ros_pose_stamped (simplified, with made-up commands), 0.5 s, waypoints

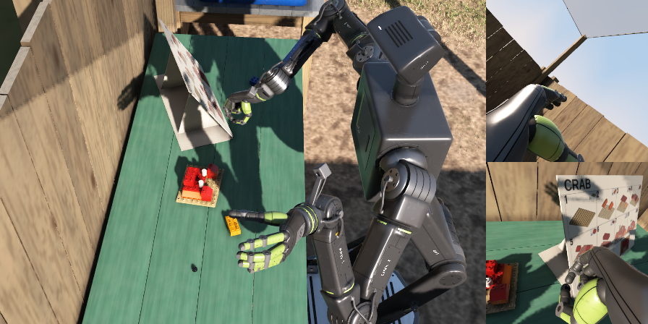R 430 -336 143, 24 29 -93, 75 -66 -1, 4, tips 18 33 107, 18 58 108, 6 44 64, -10 41 58, -22 41 53. L 433 444 623, 98 9 16, 14 -92 -36, 96, tips 15 12 123, 21 -106 124, 4 -106 125, -13 -107 122, -28 -104 102. Base. Camera 457 1074 1512, -3 -67 -74, -100 3 2
right_pose: {position: {x: 0.4304, y: -0.3355, z: 0.1425}, orientation: {x: -0.893, y: -0.406, z: -0.174, w: 0.083}}
right_gripper: {position: 0.0037}
right_thumb: {thumb_x: 0.0178, thumb_y: 0.0326, thumb_z: 0.1069}
right_index: {index_x: 0.0185, index_y: 0.0582, index_z: 0.1084}
right_middle: {middle_x: 0.0063, middle_y: 0.0445, middle_z: 0.0643}
right_ring: {ring_x: -0.0096, ring_y: 0.0413, ring_z: 0.0576}
right_little: {little_x: -0.0216, little_y: 0.0412, little_z: 0.0525}
left_pose: {position: {x: 0.4331, y: 0.4435, z: 0.6229}, orientation: {x: -0.641, y: 0.090, z: -0.743, w: 0.173}}
left_gripper: {position: 0.0960}
left_thumb: {thumb_x: 0.0150, thumb_y: 0.0120, thumb_z: 0.1231}
left_index: {index_x: 0.0211, index_y: -0.1056, index_z: 0.1242}
left_middle: {middle_x: 0.0040, middle_y: -0.1062, middle_z: 0.1253}
left_ring: {ring_x: -0.0126, ring_y: -0.1069, ring_z: 0.1215}
left_little: {little_x: -0.0282, little_y: -0.1044, little_z: 0.1022}
base: {forward: 0.0000, left: 0.0000, turn_left: 0.000}

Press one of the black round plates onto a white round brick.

right_pose: {position: {x: 0.5119, y: -0.2262, z: 0.1104}, orientation: {x: -0.940, y: -0.284, z: -0.180, w: 0.054}}
right_gripper: {position: 0.0000}
right_thumb: {thumb_x: 0.0178, thumb_y: 0.0370, thumb_z: 0.1047}
right_index: {index_x: 0.0186, index_y: 0.0541, index_z: 0.1059}
right_middle: {middle_x: 0.0063, middle_y: 0.0445, middle_z: 0.0642}
right_ring: {ring_x: -0.0097, ring_y: 0.0411, ring_z: 0.0582}
right_little: {little_x: -0.0212, little_y: 0.0408, little_z: 0.0529}
left_pose: {position: {x: 0.4335, y: 0.4445, z: 0.6225}, orientation: {x: -0.641, y: 0.090, z: -0.743, w: 0.172}}
